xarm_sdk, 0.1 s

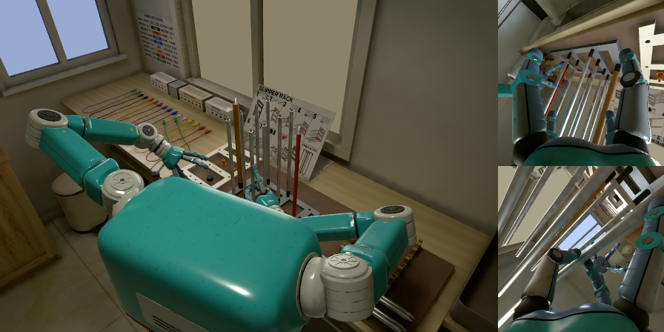R 404 110 182, 58 82 0, -82 58 0, 5, tips 0 -9 122, 97 0 107, 0 9 122, -97 0 108. L 377 321 191, 23 -72 -66, 9 69 -72, 126, tips 0 73 123, 73 0 123, 0 -73 123, -73 0 123. Base. Camera -363 -321 946, 69 40 -61, 48 -88 -3
right.set_servo_cartesian([404.3, 110.0, 182.3, -164.6, 90.0, -109.9])
right.set_gripper_position(33)
right.move_thumb(0.0, -9.0, 122.4)
right.move_index(97.2, 0.0, 107.3)
right.move_middle(0.0, 9.3, 122.1)
right.move_ring(-96.9, 0.0, 107.7)
left.set_servo_cartesian([377.2, 321.3, 191.3, -132.4, 12.8, -173.7])
left.set_gripper_position(850)
left.move_thumb(0.0, 72.7, 123.4)
left.move_index(73.0, 0.0, 123.0)
left.move_middle(0.0, -72.8, 123.3)
left.move_ring(-73.0, 0.0, 123.1)
base.move(0.0, 0.0, 0.0)

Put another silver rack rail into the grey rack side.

right.set_servo_cartesian([404.0, 109.9, 177.0, -199.7, 90.0, -145.0])
right.set_gripper_position(0)
right.move_thumb(0.0, 17.0, 102.2)
right.move_index(92.0, 0.0, 111.8)
right.move_middle(0.0, -24.4, 91.8)
right.move_ring(-91.9, 0.0, 111.9)
left.move_thumb(0.0, 72.6, 123.5)
left.move_index(72.4, 0.0, 122.8)
left.move_middle(0.0, -73.2, 123.1)
left.move_ring(-72.3, 0.0, 122.8)
